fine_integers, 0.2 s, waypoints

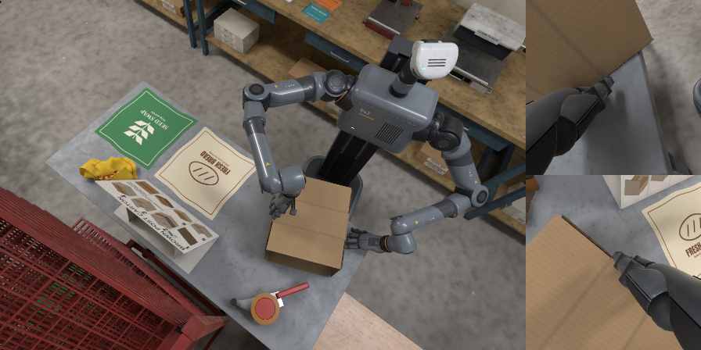R 531 -136 257, -16 65 -74, 16 -73 -67, 27, tips 58 103 74, 33 142 97, 6 152 102, -22 144 97. L 441 184 2, -3 11 -99, -23 97 11, 26, tips 58 -104 74, 33 -139 101, 6 -152 101, -22 -145 97. Base. Camera 921 -151 1299, -40 -13 -91, -45 89 7
53112,-13561,25700,-23991,-2714,1153,2745,5782,10310,7384,3321,14174,9726,560,15238,10182,-2187,14417,9701,44102,18374,246,3617,-30994,-1740,2561,5753,-10354,7384,3283,-13899,10119,560,-15231,10118,-2191,-14460,9702,0,0,0

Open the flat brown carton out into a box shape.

53016,-12938,25578,-24066,-2698,1226,2701,5761,10321,7384,3344,14167,9746,560,15229,10192,-2181,14379,9691,44109,18372,181,3613,-30971,-1710,2615,5758,-10353,7382,3367,-14272,9555,560,-15233,10215,-2234,-14453,9707,-1,0,0
